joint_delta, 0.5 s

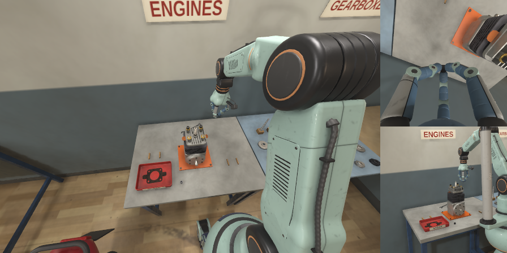R joints 1 23 90 0 60 -86, 518 -13 260, 0 0 -100, 10 99 0, 7, tips 0 -13 146, 10 5 146, -9 5 146. Torso joints 296. Base. Head -8 50. Camera 47 199 744, 64 -9 -77, -14 -99 0

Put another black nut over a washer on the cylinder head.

R426366603490535589493t500512493i484491490m516491489 B500500500
